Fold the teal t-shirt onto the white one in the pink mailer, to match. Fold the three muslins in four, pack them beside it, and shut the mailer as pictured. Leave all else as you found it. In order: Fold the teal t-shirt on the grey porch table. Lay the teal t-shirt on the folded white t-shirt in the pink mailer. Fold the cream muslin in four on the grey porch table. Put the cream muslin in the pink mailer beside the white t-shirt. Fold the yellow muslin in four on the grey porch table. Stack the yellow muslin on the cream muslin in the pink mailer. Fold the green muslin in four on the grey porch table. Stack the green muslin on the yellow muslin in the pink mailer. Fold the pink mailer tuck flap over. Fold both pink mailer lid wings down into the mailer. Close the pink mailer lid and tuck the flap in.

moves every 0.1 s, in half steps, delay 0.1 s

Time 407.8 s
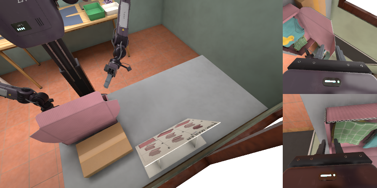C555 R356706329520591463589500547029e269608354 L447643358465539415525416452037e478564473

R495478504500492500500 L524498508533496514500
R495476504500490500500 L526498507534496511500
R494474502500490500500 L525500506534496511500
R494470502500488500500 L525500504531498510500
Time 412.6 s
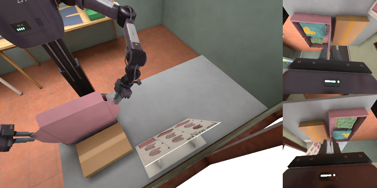C555 R362660294555580525454504589019e275585329 L458660343448580470546496411018e478585434

R506510506 L492510496
R503506503 L494506500
hold
R499500503498500501497 L499500503500500500497
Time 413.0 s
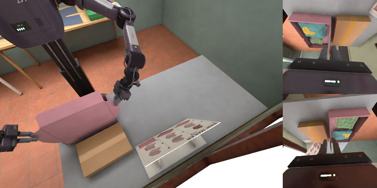C555 R363662295555580525454503589019e276586329 L457662342448580470546496411018e478587433

hold
hold
hold
hold
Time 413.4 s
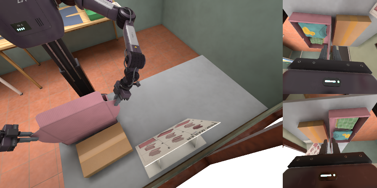C555 R363662295555580525454504589016e276586329 L457662342448580470546496411015e477587433

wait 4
R499498503
hold
hold
hold
R499500503500500500485 L499498503500500500485
hold
hold
hold
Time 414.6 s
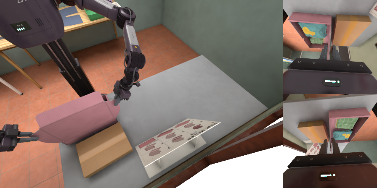C555 R363662295555580525454504589016e276586329 L457662342448580470546496411011e477587433

hold
hold
hold
hold
R498498507499510498500 L498500505498490501500
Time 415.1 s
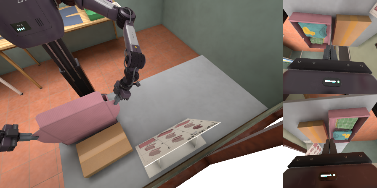C555 R363662295554580525454504589002e276586329 L457662342448580470546496411002e478587433

R497498510499520498500 L495500508498478501500
R495500515499526498500 L491500512498472501500
R495500515499530498500 L490500514498470501500
R497500514501530497500 L491500512498470501500
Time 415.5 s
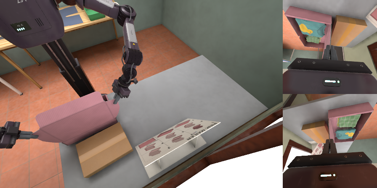C555 R362662297558580515469504595002e270586333 L456662344453579461560495420002e478587440

R498500513501530497500 L491500510500470500500
R498500513501530497500 L491502510500470500500
R499500515499530498500 L489502510498470501500
R499500515499530496500 L489502510498470501500
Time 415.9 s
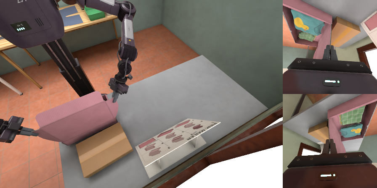C555 R362662299561579502491505600002e262584339 L454662346463578450576495435002e477587451

R498500518499530496500 L487502511498470501500
R500500517499530496500 L487502511498470501500
R501500515499528496500 L489502510498472501500
R501500515499528498500 L488502509498472501500
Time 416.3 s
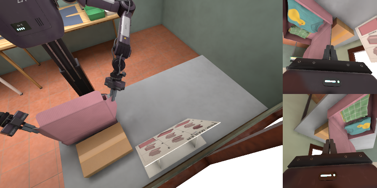C555 R361662302562577486514506599002e256582344 L452662348475577441589494455002e476585459

R503500514499528496500 L488502507498472501500
R501500515499526496500 L488502509498474501500
R501500515499526496500 L486502509498474501500
R503502514499528496500 L486502507498472501500
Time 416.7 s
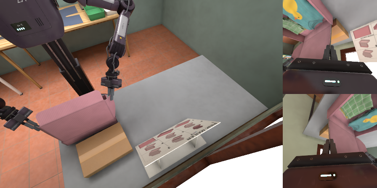C555 R362663305559576473535506594002e254581347 L450663349487576436596494474002e475585463

R504502516499528496500 L486504507496472501500
R504502516498528494500 L486504507496472501500e493510505
R505502515498528494500 L485504505496472501500
R505502513498528494500 L485502505496472501500
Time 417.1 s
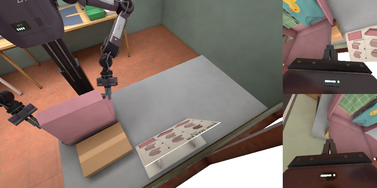C555 R362663308554574460555505583002e253584349 L447663350502574432600495497002e474586465

R505502513498526494500 L487502505496474501500
R505502513498526494500e510528509 L486502503496474501500
R505500513498526494500 L486502503494474502500
R505502515498524494500 L485504505494476502500
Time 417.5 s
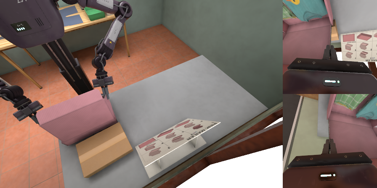C555 R364664311547572448572504570002e255590352 L444664351516571432598496518002e471592466

R505502515497524492500 L485504505494476502500
R505502515495524493500 L485504505492476501500
R505502515495522493500 L485504505492478501500
R503504514495520493500 L487504505492480501500
